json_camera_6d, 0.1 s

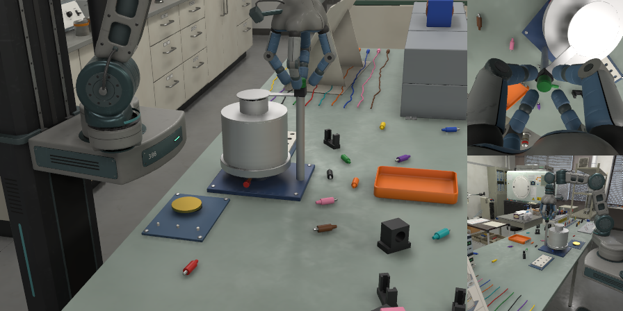R 132 -157 1223, 4 92 38, 29 -38 88, 35, tips 0 -27 157, 27 0 157, 0 27 157, -27 0 157. Base. Camera 567, -4 -92 -39
{"arm": {"position": [0.132, -0.157, 1.223], "rotation": [-0.956, -0.074, 0.284, 0.290, -0.377, 0.880], "gripper": 0.035, "thumb": [0.000, -0.027, 0.157], "index": [0.027, 0.000, 0.157], "middle": [0.000, 0.027, 0.157], "ring": [-0.027, 0.000, 0.157]}, "base": [0.000, 0.000, 0.000]}

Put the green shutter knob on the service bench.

{"arm": {"position": [0.132, -0.157, 1.223], "rotation": [-0.956, -0.074, 0.283, 0.290, -0.377, 0.880], "gripper": 0.015, "thumb": [0.000, -0.015, 0.157], "index": [0.015, 0.000, 0.157], "middle": [0.000, 0.015, 0.157], "ring": [-0.015, 0.000, 0.157]}, "base": [0.000, 0.000, 0.000]}
